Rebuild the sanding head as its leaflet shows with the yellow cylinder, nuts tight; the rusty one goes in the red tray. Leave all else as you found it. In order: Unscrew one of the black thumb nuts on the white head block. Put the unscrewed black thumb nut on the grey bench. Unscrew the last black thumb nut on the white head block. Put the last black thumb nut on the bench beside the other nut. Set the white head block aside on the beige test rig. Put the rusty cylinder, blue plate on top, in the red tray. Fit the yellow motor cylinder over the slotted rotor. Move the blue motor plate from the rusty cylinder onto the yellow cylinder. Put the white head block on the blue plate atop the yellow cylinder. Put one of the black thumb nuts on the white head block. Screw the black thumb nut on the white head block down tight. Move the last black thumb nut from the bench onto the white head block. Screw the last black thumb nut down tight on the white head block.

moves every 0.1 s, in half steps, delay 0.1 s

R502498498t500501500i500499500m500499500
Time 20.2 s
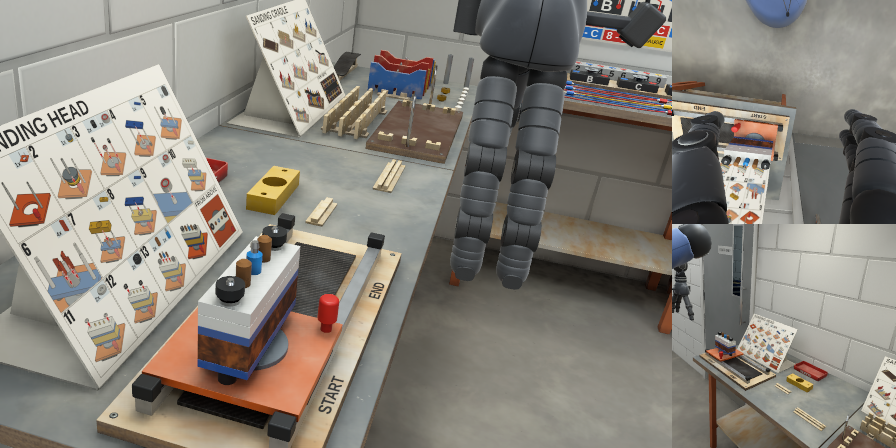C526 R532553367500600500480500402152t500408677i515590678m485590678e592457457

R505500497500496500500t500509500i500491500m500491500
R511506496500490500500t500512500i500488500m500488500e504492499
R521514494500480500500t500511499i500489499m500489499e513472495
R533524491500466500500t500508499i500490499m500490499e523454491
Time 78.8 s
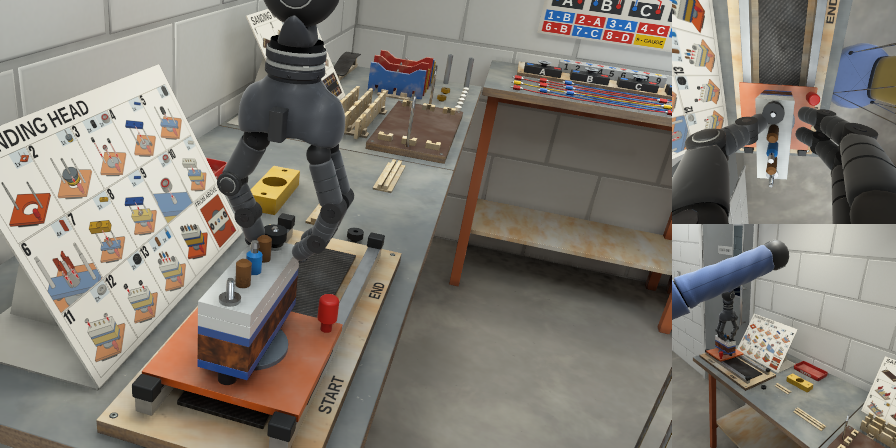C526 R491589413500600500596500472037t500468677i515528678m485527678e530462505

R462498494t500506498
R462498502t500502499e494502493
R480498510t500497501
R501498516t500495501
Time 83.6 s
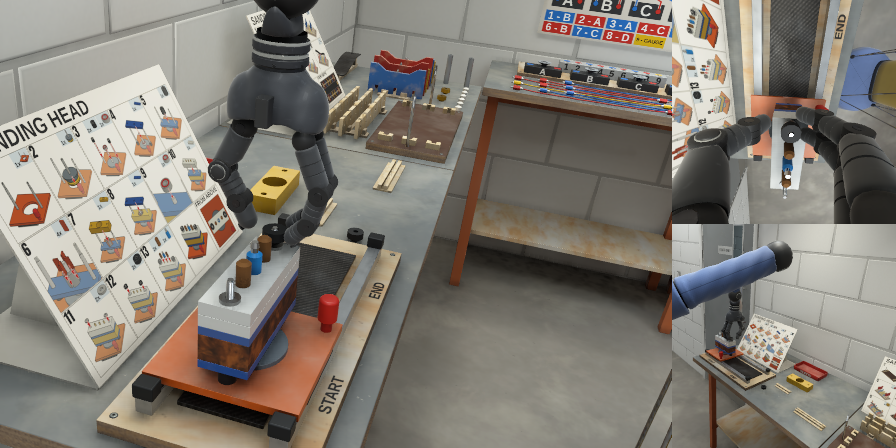C526 R487589424500600500596500472035t500471677i515525677m485533679e535462513

R499498523m500491499
R515498503m500490498
R533498481
R536498466m500493498
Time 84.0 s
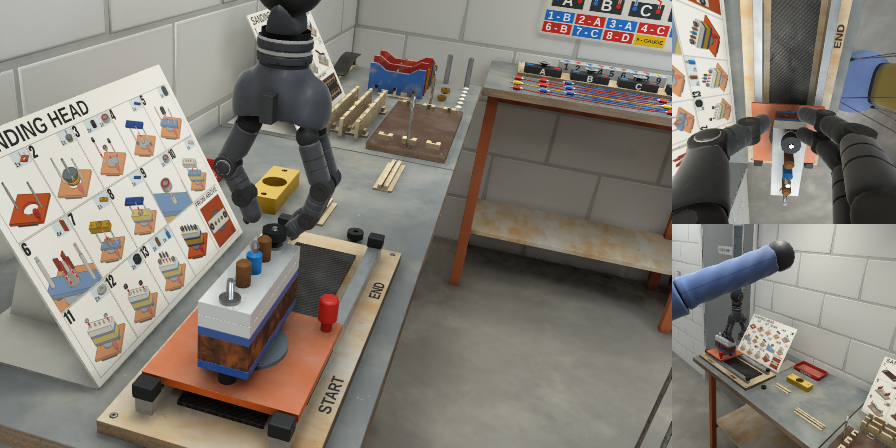C526 R490589426500600500596500472032t500471677i515527678m485525677e537462515

R529496463m500501500
R512498471m500504501
R497498478
R491498477
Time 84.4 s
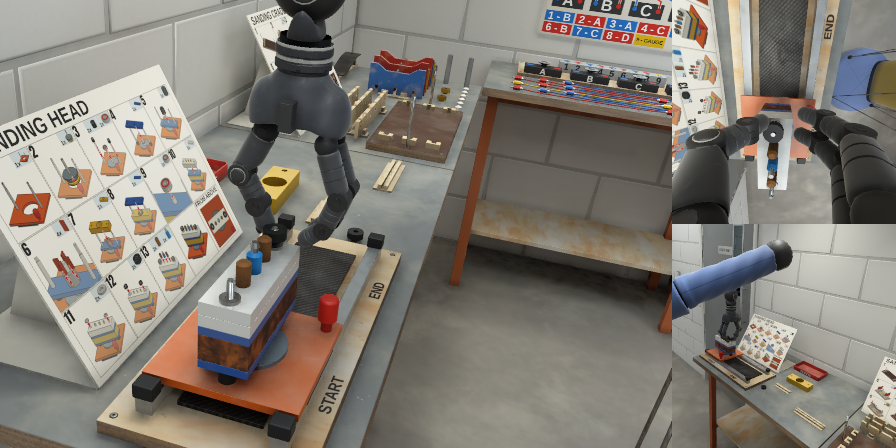C526 R493589421500600500596501472036t500468677i515527678m485526678e534462511

R495498475t500504499
R498498472
R502498473t500506499
R509498474t500507499e491500486
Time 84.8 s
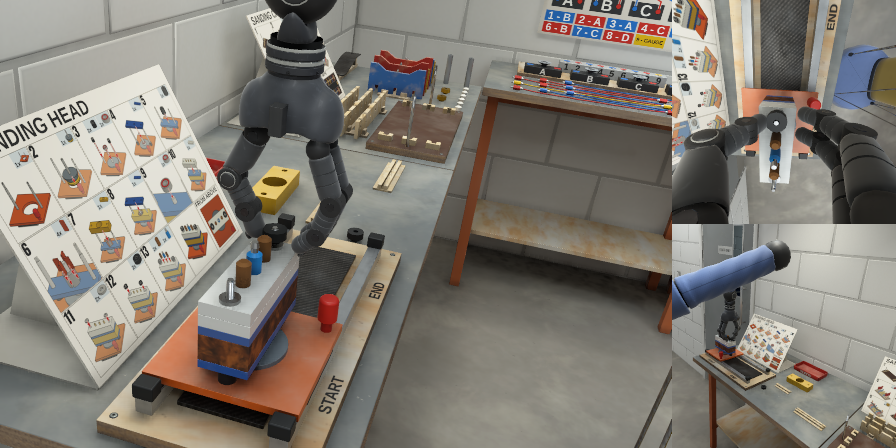C526 R491589416500600500596500472038t500467677i515527678m485527678e532462507

R509498476t500508499e491502486
R494498479t500509498e491502486
R473500487t500509498
R462498496
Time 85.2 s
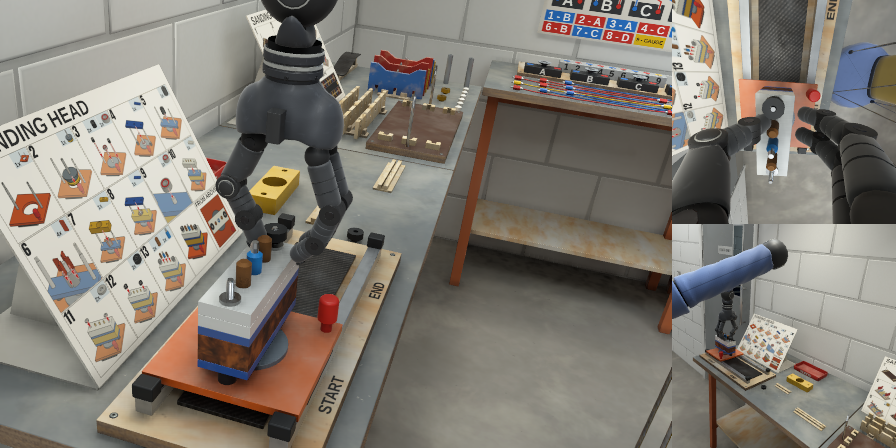C526 R489589412500600500596500472030t500474676i515527678m485527678e530462504

R464498502t500501500
R482498510t500496501
R503498516
R509496523
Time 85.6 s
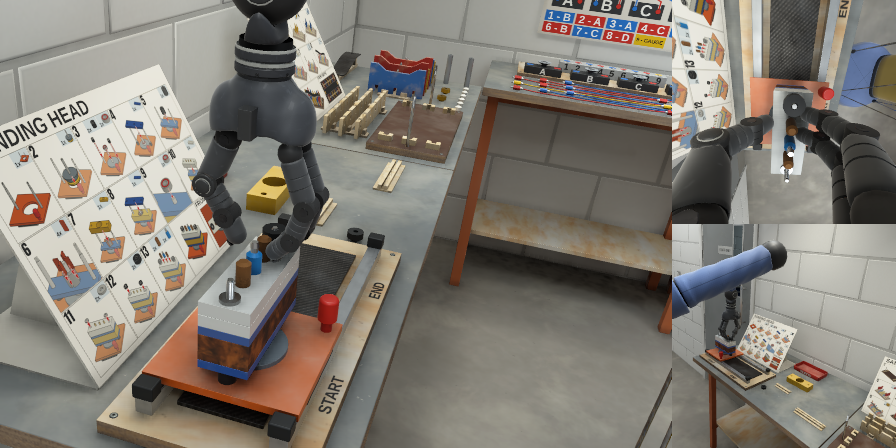C526 R485589414500600500596500472034t500473676i515531679m485527678e530462504

R505498525t500498500i500495499
R503498526
R505498523i500493498
R509498523i500492498
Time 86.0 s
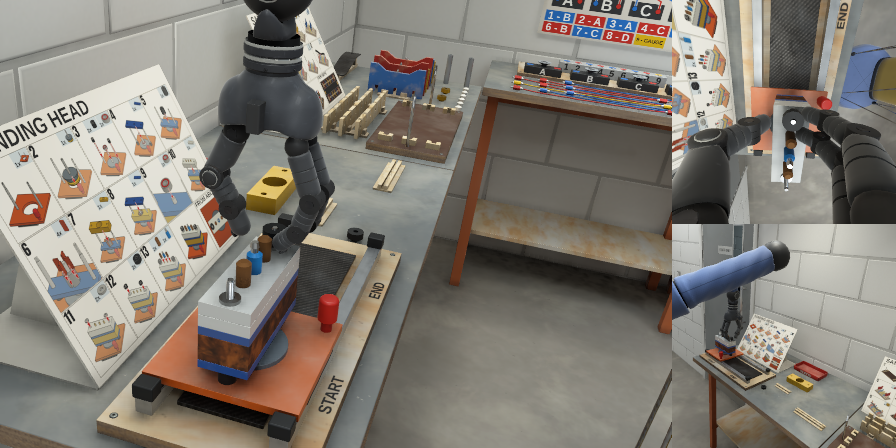C526 R486589419500600500596500472036t500471676i515530679m485529678e532463509

R511498522i500493499e514496519
R509498525i500498500
R505498525i500502501m500495499
R500498529m500493499
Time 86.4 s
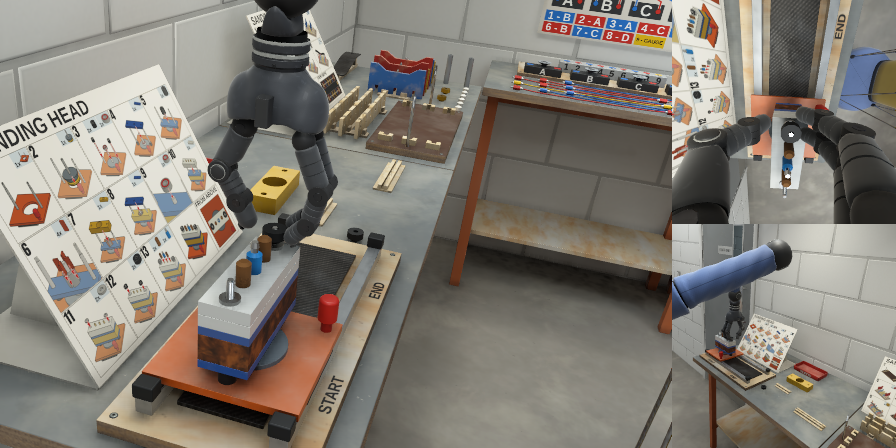C526 R487589424500600500596500472035t500471676i515525678m485533679e535462513

R499498525m500492498
R515498503m500491498
R531498481i500501500m500491498
R526496478m500494499
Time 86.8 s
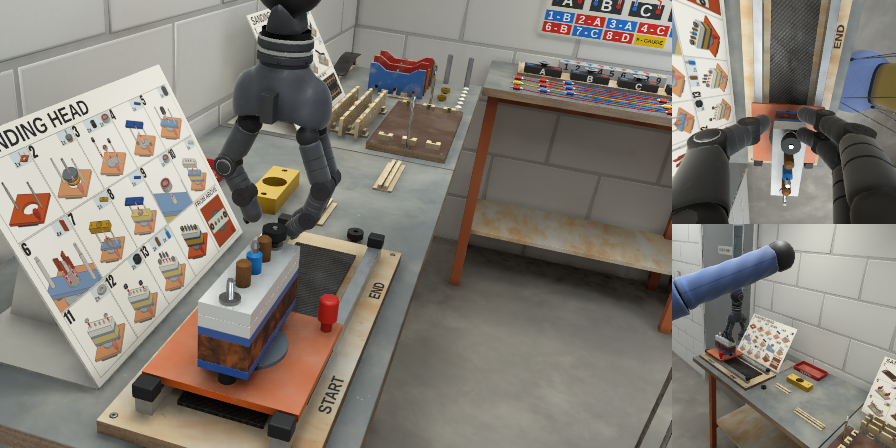C526 R490589426500600500596500472032t500471676i515527678m485525677e537462515

Rm500501500
R504498497m500503501
Rm500504501
hold
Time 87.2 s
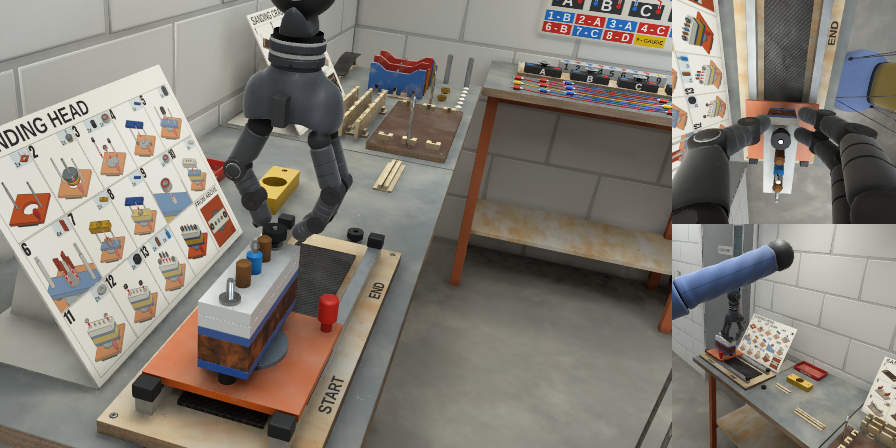C526 R491589425500600500596500472033t500471676i515527678m485526678e536462514

hold
hold
R511498483
R519498472
R510498469
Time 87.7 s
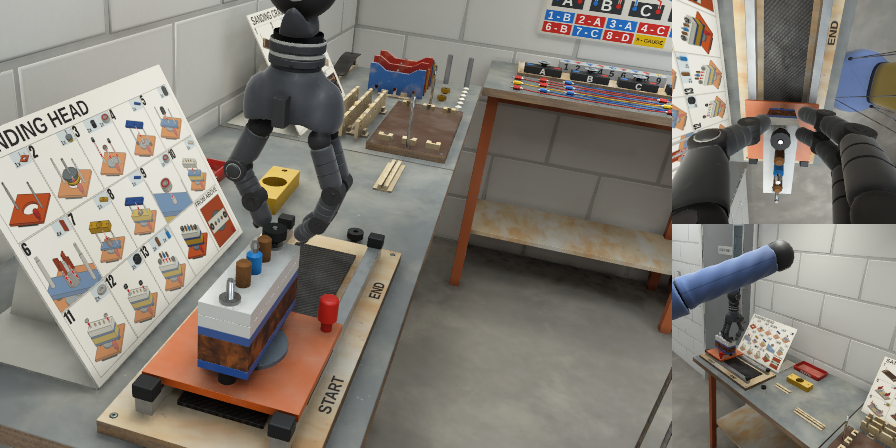C526 R492589423500600500596500473034t500471676i515527678m485527678e535462513

R497496476
R493496477e488502482
R495498475t500504499e488502484
R499498474t500505499e488504484
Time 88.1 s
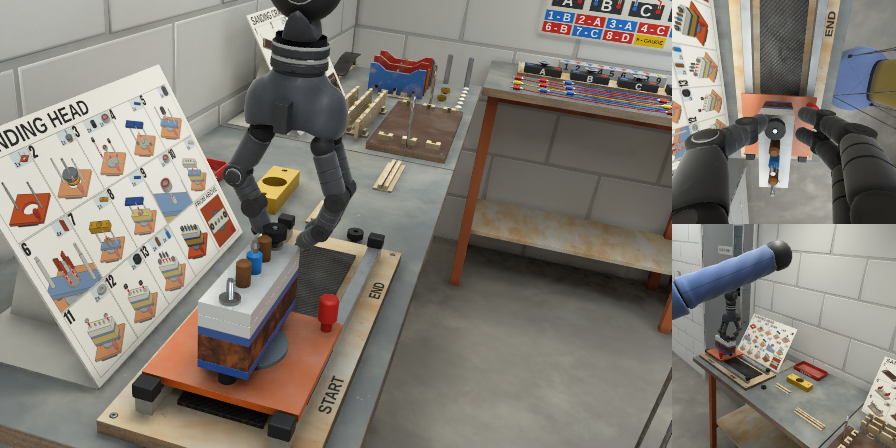C526 R492589419500600501596500472038t500467677i515527678m485527678e533461509

R502498473t500506499e489506486
R509498474t500507499e491502488
R509498474t500508499
R494498479t500509498
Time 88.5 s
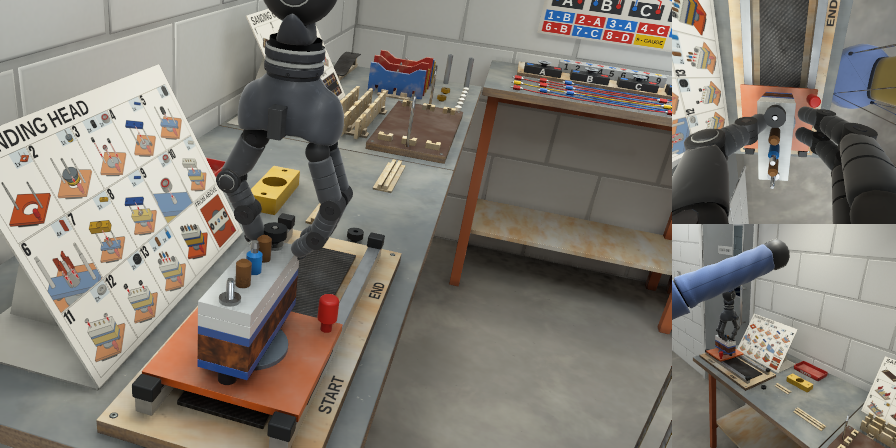C526 R491589414500600500596500472038t500467677i515527678m485527678e531461505

R475498487t500509498
R462498496
R462498502t500501500
R482498510t500496501
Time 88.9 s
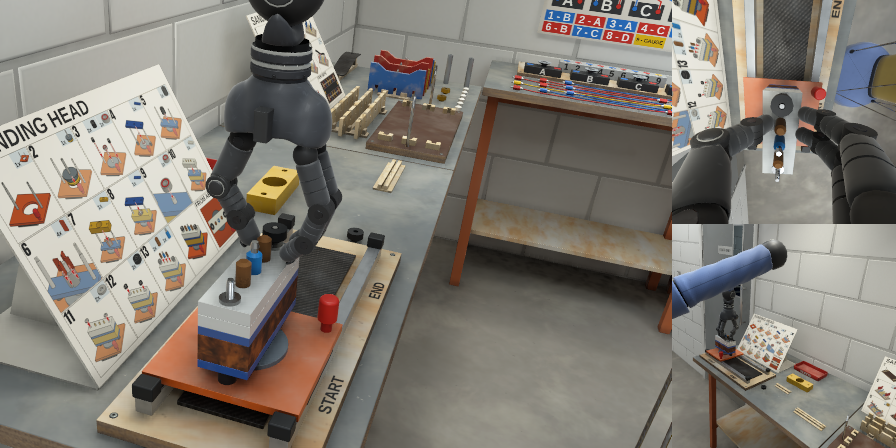C526 R486589412500600500596500472029t500476676i515527678m485527678e529462503

R503496516
R509496523t500496501i500496499
R505498525t500498500i500495499
R503498526i500494499e512498520
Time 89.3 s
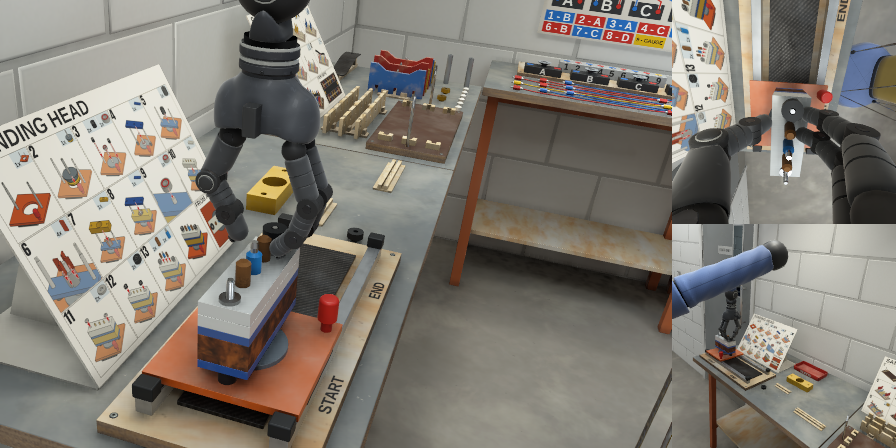C526 R485589416500600500596500472035t500472677i515532679m485527678e531463507

R505498523i500492498
R508496521i500492498
R511498522i500493498
R509498525i500498500m500497499
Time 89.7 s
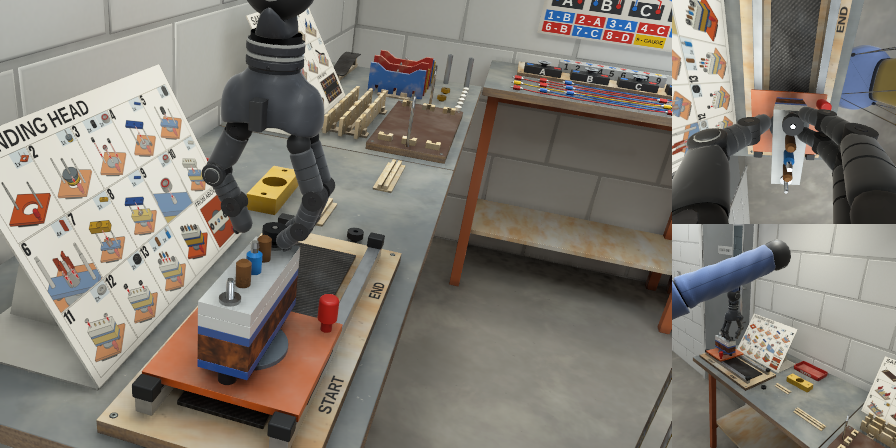C526 R486589421500600500596500472035t500471676i515525677m485531679e534462511

R506498527i500502501m500495499
R499498527i500503501m500493499
R499498523m500491498
R515498503m500490498
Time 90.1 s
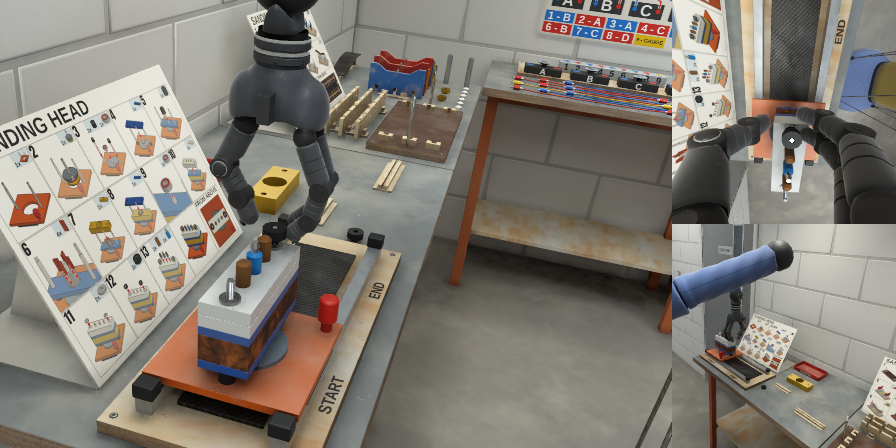C526 R487589426500600500596500473036t500471676i515526678m485533679e536462515

R533498481i500501500m500490498e502496498
R538498465
R529496463m500501500
R510496471m500504501
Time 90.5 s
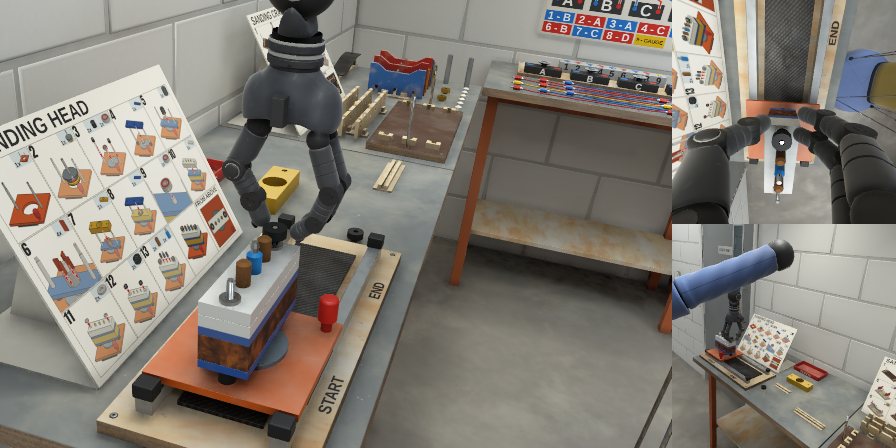C526 R493589423500600500596500473032t500471676i515527678m485523677e536461512

R495498478
R493498477
R495498475t500504499
R499498474
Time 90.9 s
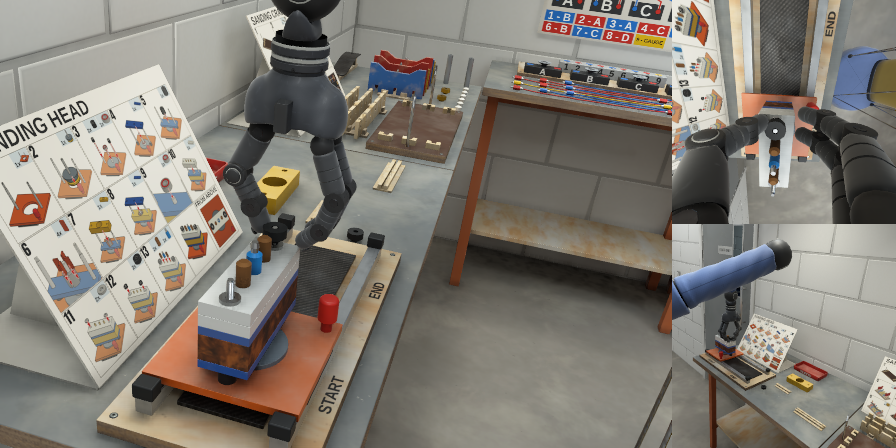C526 R492589419500600500596500472037t500467677i515527678m485527678e533461509

R503498475t500506499
R509500476t500508499
R510500478
R492500481t500508499
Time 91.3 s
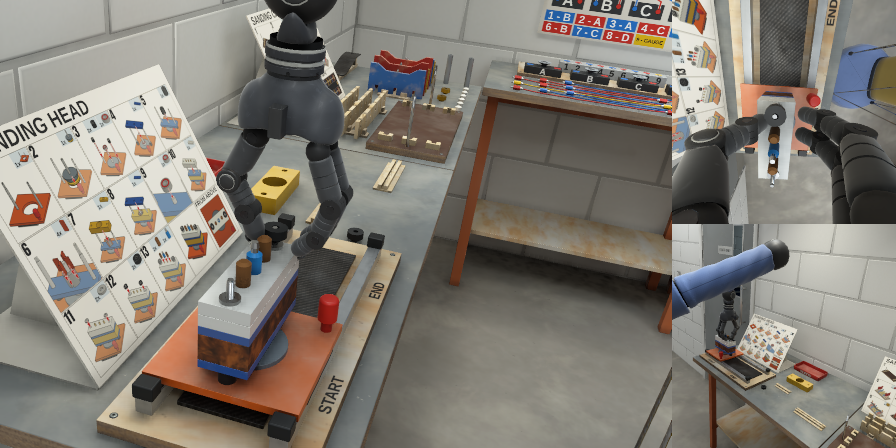C526 R491589414500600500596501472036t500468677i515527678m485527678e531462506

R476498493500502500500e491504488
R481496518500510500500t500504499e505502513
R497494542500520500500t500500499e518504537
R504494536500528500500t500497500e516512537
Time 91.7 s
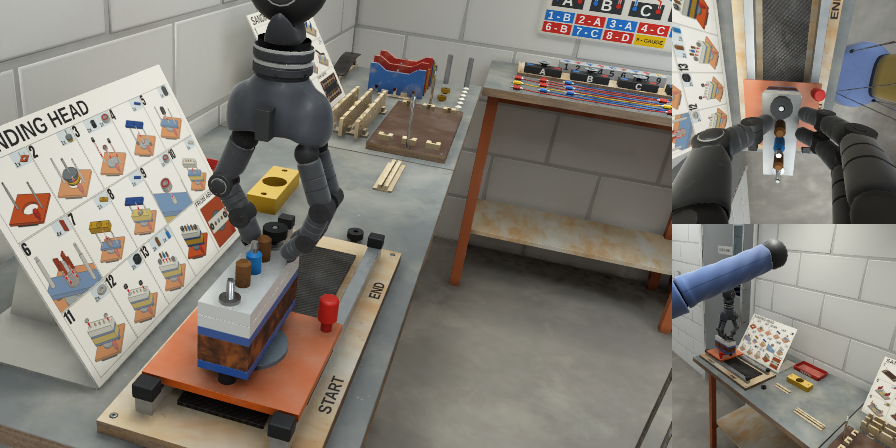C526 R488589415500600500595500468029t500475676i515527678m485527678e532462507

R503496514500530500500t500496501e506512517
R502498498500520500500
hold
Rt500499500
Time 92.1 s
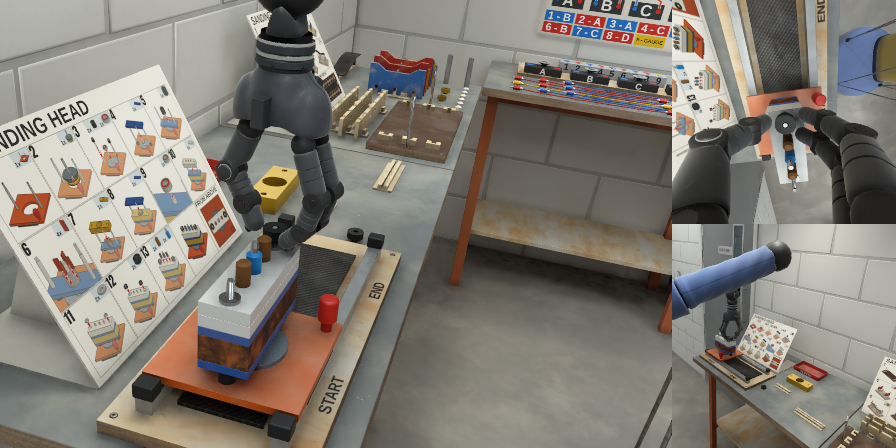C526 R488588419500600500588500453033t500472677i515527678m485527678e533463510

hold
hold
hold
R502498498t500504500i500496500m500496500
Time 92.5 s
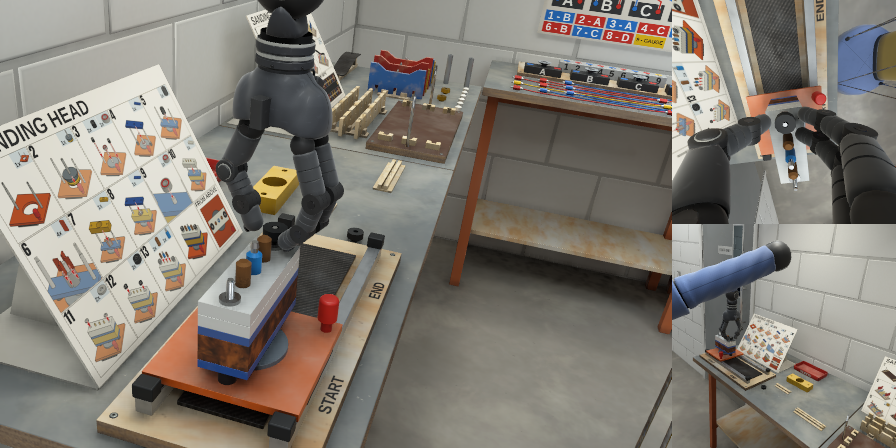C526 R488588419500600500588500453033t500471677i515527678m485527678e533463510

R502500500t500508500i500493500m500493500
Rt500505498i500496499m500496499
Rt500503500i500498500m500497500
Rt500499500i500496500m500499500
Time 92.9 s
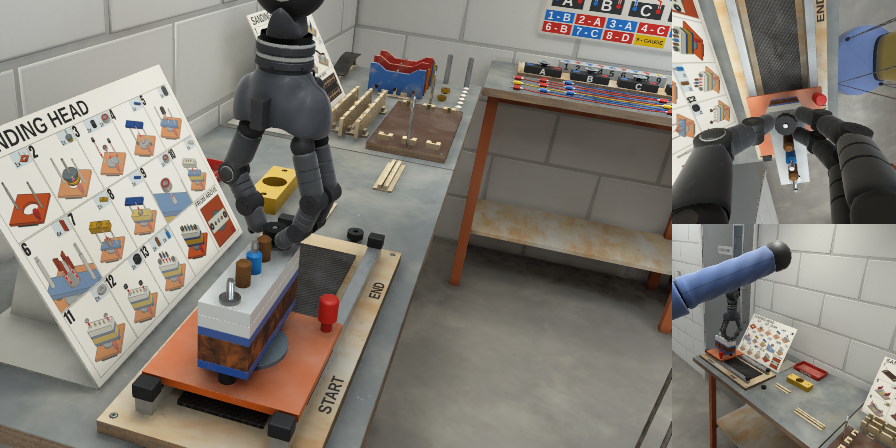C526 R488589419500600500588500453023t500477676i515522678m485522678e533463510

R503498495500494500500t500498501m500500501
R503496495500462500500i500496500
R502496498500426500500t500505499i500498499m500496499e502484491
R502494498500406502500t500513496i500493498m500490497
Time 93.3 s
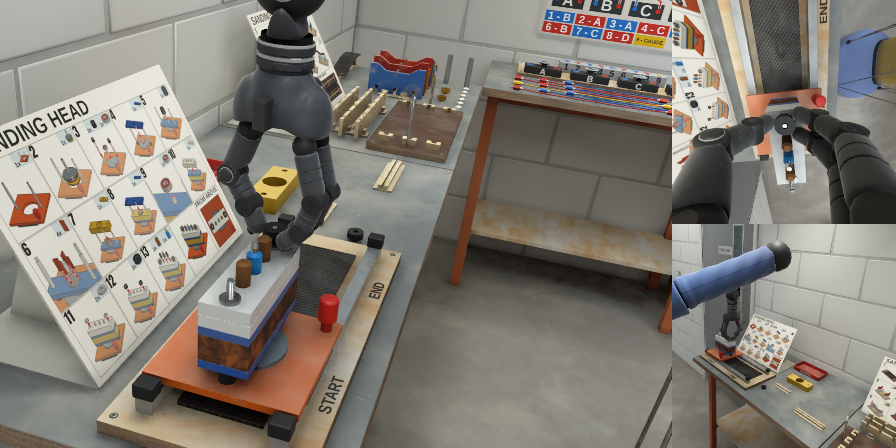C526 R489589419500600500595500469022t500476677i515519678m485522679e533461509

R501494496500404502500t500519492i500488495m500485494
R503494495500404500500t500518492i500487495m500485494e506478489
R503494495500410500500t500519493m500485495
R504494497500442500500t500518493m500485495
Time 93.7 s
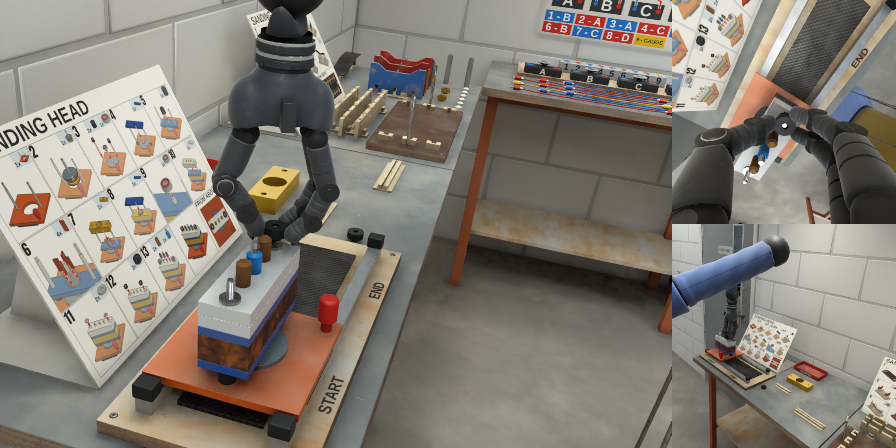C526 R488588419500600500593500537016t500479676i515516677m485520678e534456506

R504496497500478500500
hold
hold
R504482497
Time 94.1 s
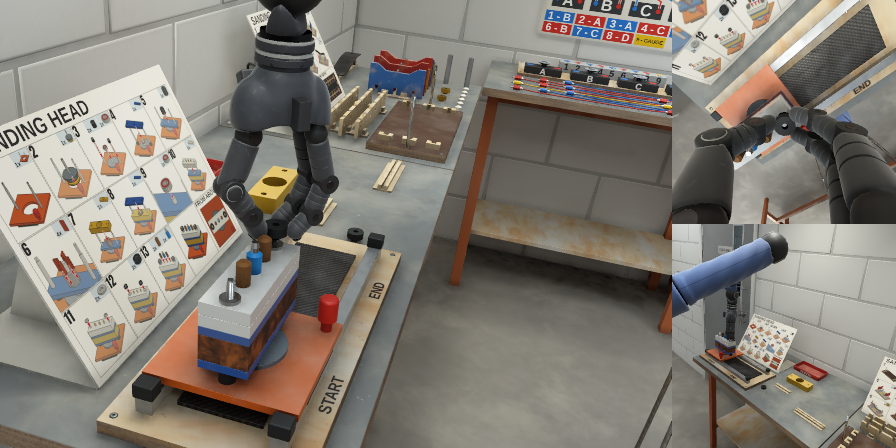C526 R488588419500600500585500553016t500479676i515516677m485520678e535455506

R504466497
R504448499
R504440501e524468507
R509448514500504500500
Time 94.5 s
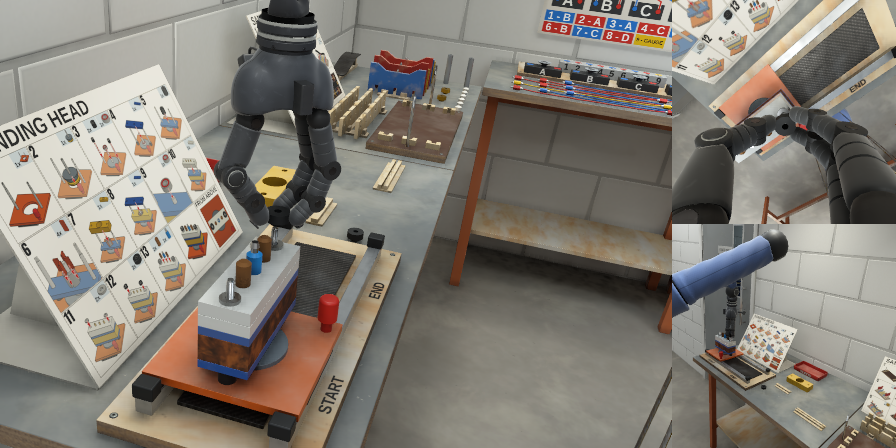C526 R489580419500600500585500553016t500479676i515516677m485520678e539450507

R515464532500510500500
R525482560500516500500
R532494585502522500500e550506571
R539500600502526498500e560510583
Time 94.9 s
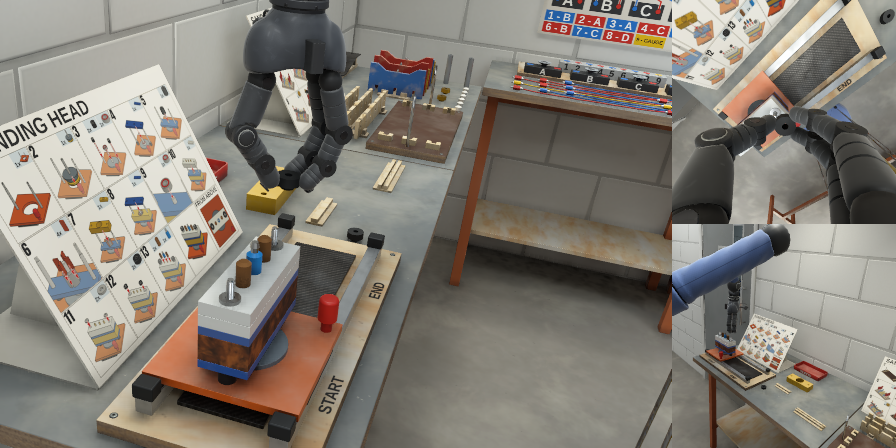C526 R492574428499600500589501546016t500479676i515516677m485520678e547449518

R545498607500528498500e572514591
R545496609500528500500
R543498609502528500500
R543500607502528500500e580524581
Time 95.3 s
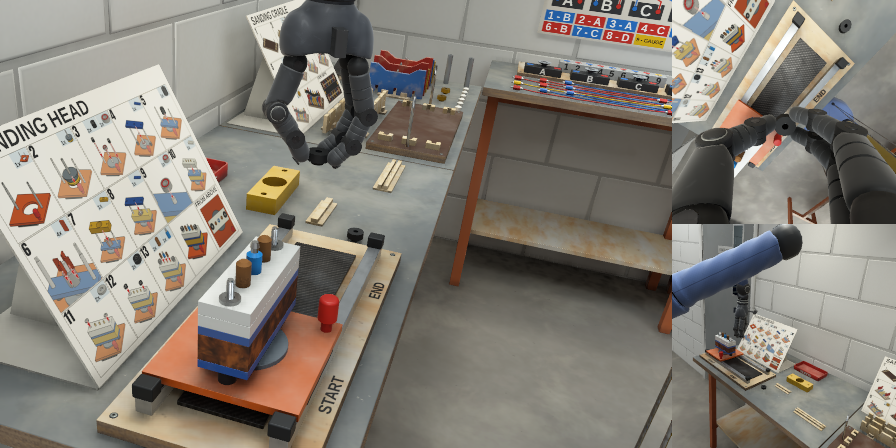C526 R501574452499600499596501527016t500479676i515516677m485520678e564452537

R543500609502528500500e586524578
R543498609502528500500e590528577
R543498609502528500500e591532571
R543500609502528498500e594536568
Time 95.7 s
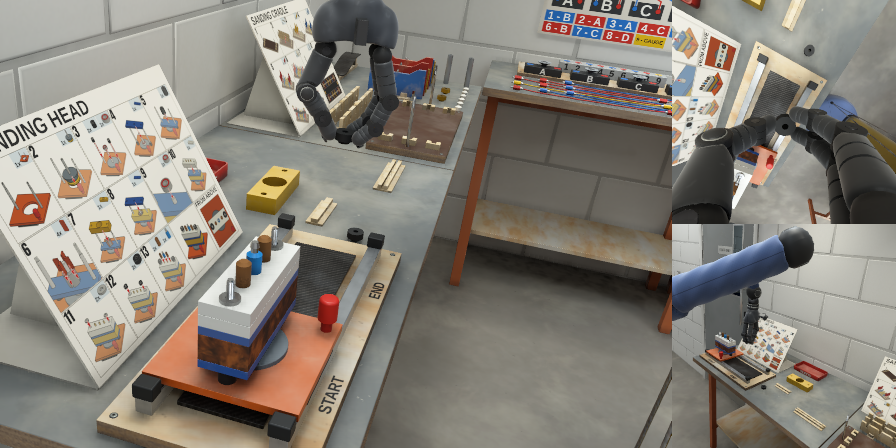C526 R510575475499600499600501507016t500479676i515516677m485520678e583457554

R543500609502528498500e595540564
R542504610504528499500e592546560
R541510606504528499500e587550553
R538532594502524500500e575556546
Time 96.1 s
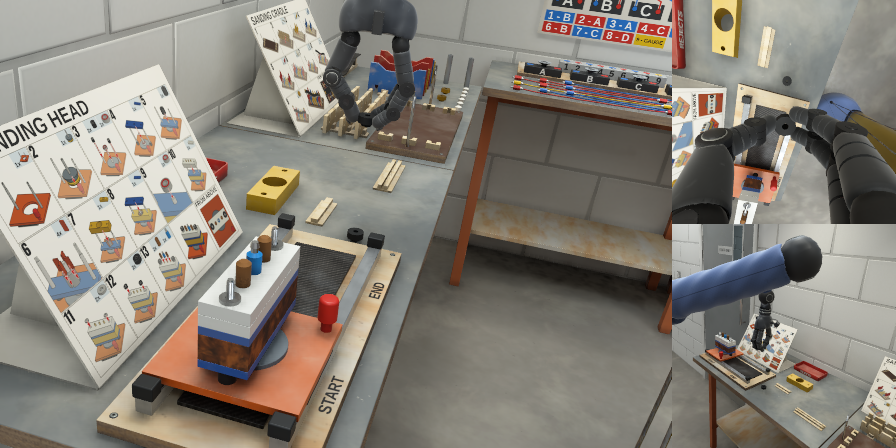C526 R519576499499600499599500486016t500479676i515516677m485520678e604467567

R531554577502520500500e555560538
R522580555504514499500e529558529
R514602536504510499500e506558521
R508616517e486554513
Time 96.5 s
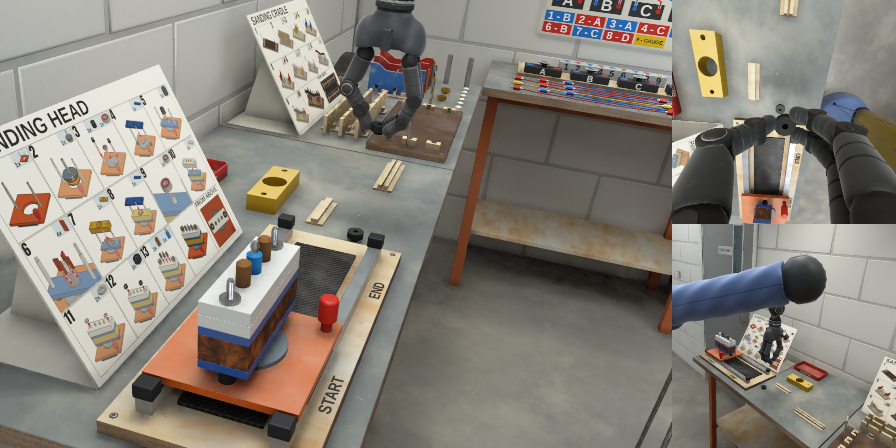C526 R525590514500600499596500474016t500479676i515516677m485520678e611478573

R503622505e477548509
R502620498e471550506
R502610498500500502500e472548504
R501588496e483552508
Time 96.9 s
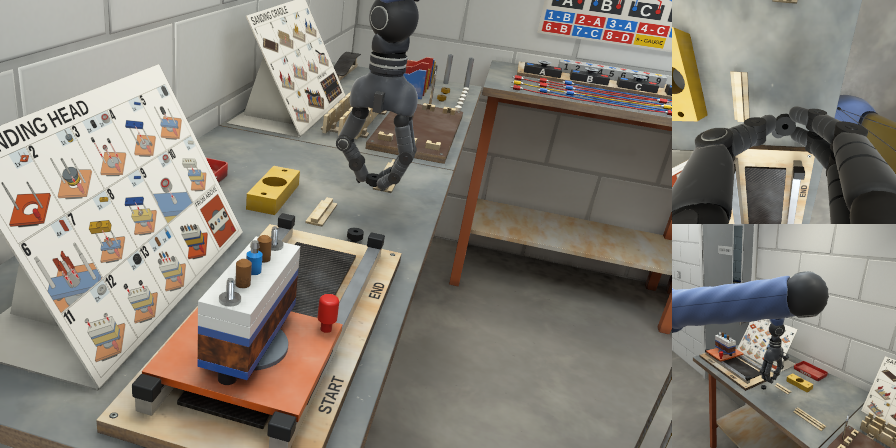C526 R526615515501600500596499472016t500479676i515516677m485520678e604488573

R502564498e494556509
R502540498e502552512
R499524496e504538509
R499510496
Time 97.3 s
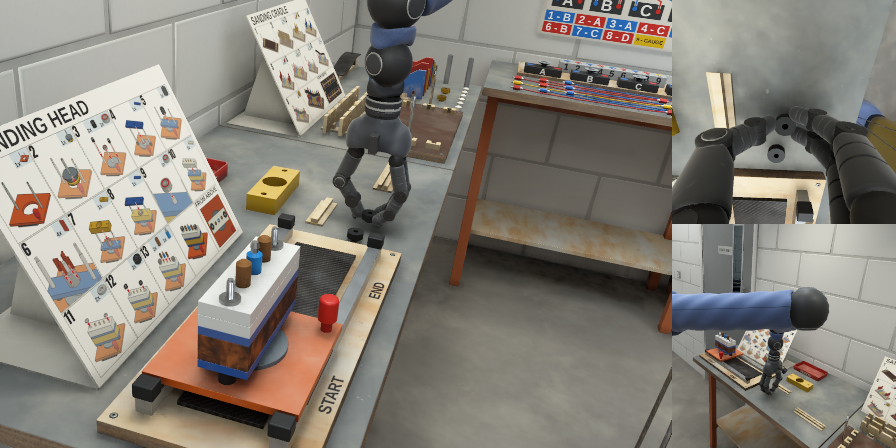C526 R526628516501600500596499472016t500479676i515516677m485520678e602497575

hold
hold
Rt500514495i500492498m500488496
Rt500505498i500497499m500496498e507512505
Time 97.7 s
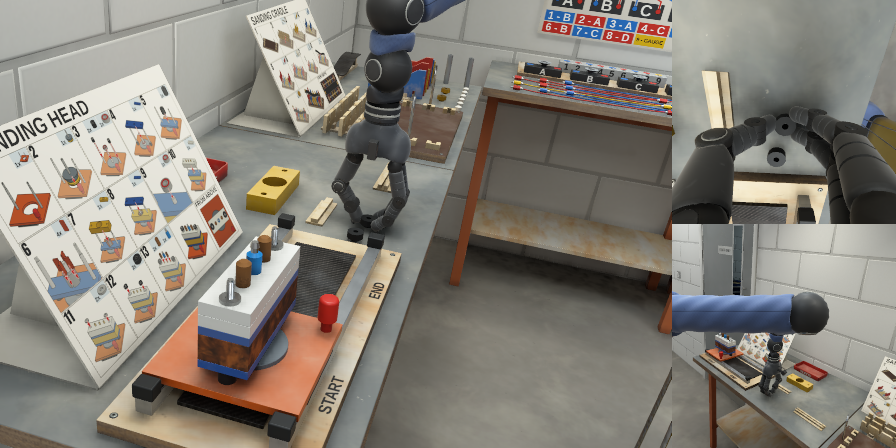C526 R525629515500600500596500472016t500479676i515516677m485520678e602497575

R502496498t500499500i500501500m500501500
Rt500498500i500502500m500502500
Rt500497500i500503500m500503500
Rt500496500i500504500m500504500
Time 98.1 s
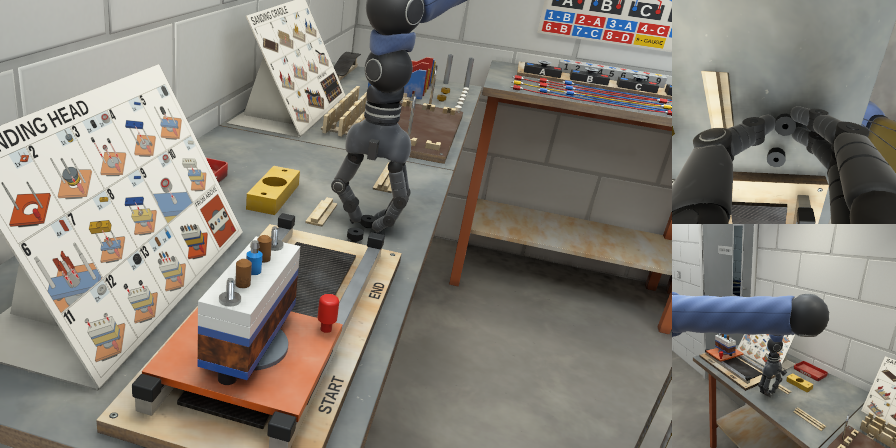C526 R525629515500600500596500472022t500477676i515519677m485523678e603498575

Rt500488500i500514500m500512500
Rt500480501i500522501m500518500
Rt500482501i500521501m500518500
Rt500489500
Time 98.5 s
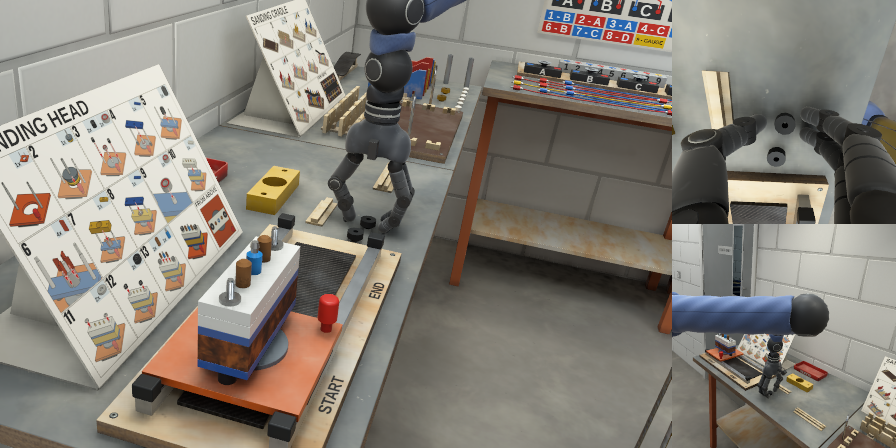C526 R525629515500600500596500472058t500459677i515538678m485539678e603498575

hold
hold
Re505512503
R502496498
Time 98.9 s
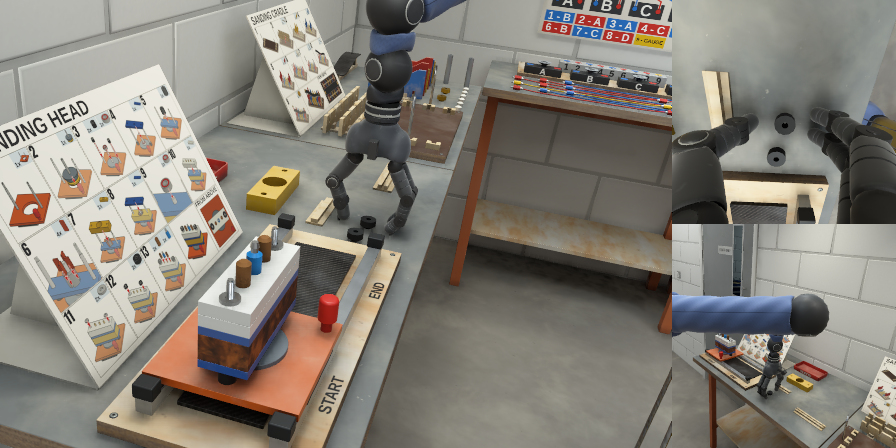C526 R525629515500600500596500472067t500454677i515544678m485544678e603499575

R502494498e509516504
R502482498i500501500
R502464498e513486501
R502430498e516470501
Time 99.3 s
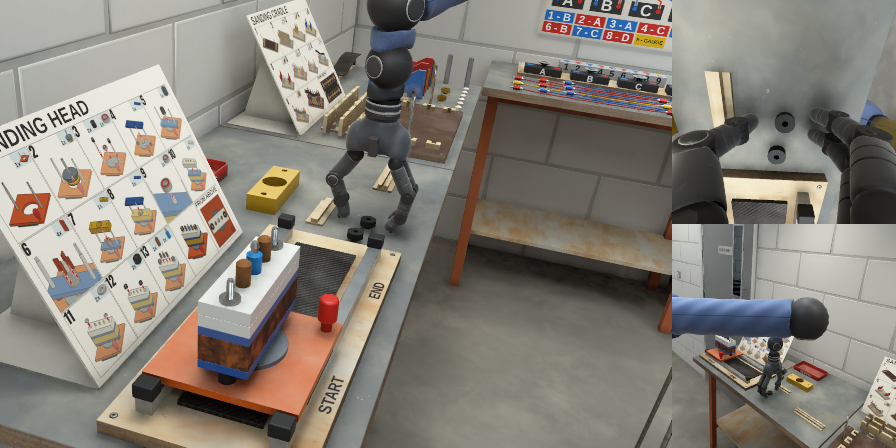C526 R525626516500600500596500472067t500454677i515544678m485544678e605499576

R501402496e525462501
R501382496e529460500
R502374498e528458498
R498368490e520456496
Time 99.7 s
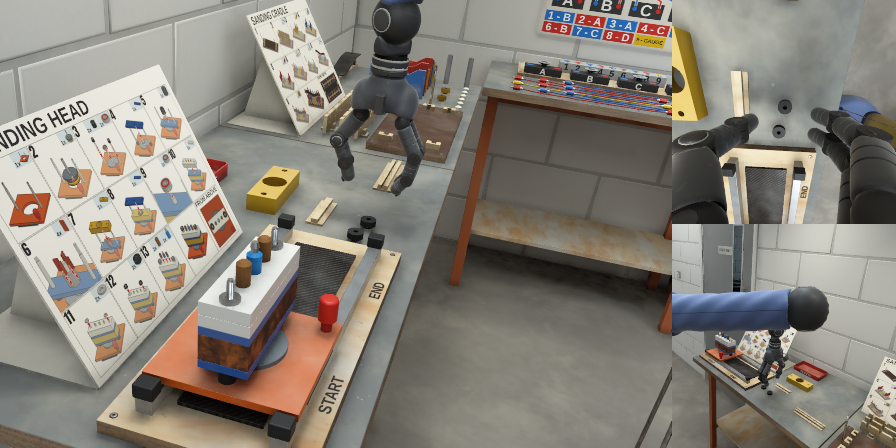C526 R526603515499600500596501472068t500454677i515544678m485545678e611490576

R494372479e504454491
R485390458e478450482
R479412437e455444473
R469440410e429444462
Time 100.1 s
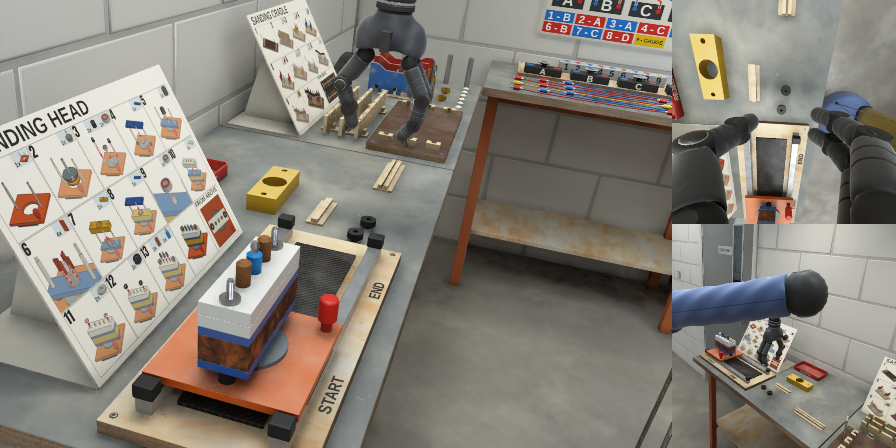C526 R523581508499600500596501472068t500454677i515544678m485545678e607479572

R463462391e413450455
R458480378e399458448
R458492376e398466444
R458498376e397472438
